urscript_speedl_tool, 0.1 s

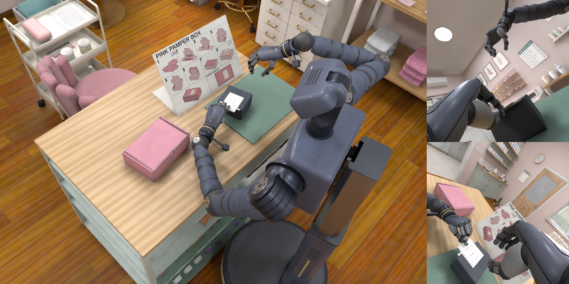R 215 1122 1168, -26 97 3, -96 -26 12, 31, tips 15 24 124, 21 70 126, 4 70 125, -12 71 122, -27 73 109. L 102 1305 1128, 42 44 80, -20 90 -39, 0, tips 15 -39 124, 16 -53 126, 6 -44 67, -10 -41 59, -21 -41 53. Base. Camera 2233, 2 81 59, 100 -3 0

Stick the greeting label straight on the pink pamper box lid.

speedl(in_tool([0.000, 0.000, 0.000, 0.00, 0.00, 0.00]), a=5) # right
rq_move(172) # right
set_thumb([0.000, 0.000, 0.000]) # right
set_index([0.000, 0.000, 0.000]) # right
set_middle([0.000, 0.000, 0.000]) # right
set_ring([0.000, 0.000, 0.000]) # right
set_little([0.000, 0.000, 0.000]) # right
speedl(in_tool([0.000, 0.000, -0.108, 0.00, 0.00, 0.00]), a=5) # left
rq_move(255) # left
set_thumb([0.000, 0.000, 0.000]) # left
set_index([0.000, 0.000, 0.000]) # left
set_middle([0.000, 0.000, 0.000]) # left
set_ring([0.000, 0.000, 0.000]) # left
set_little([0.000, 0.000, 0.000]) # left
set_base([0.000, 0.000, 0.00])
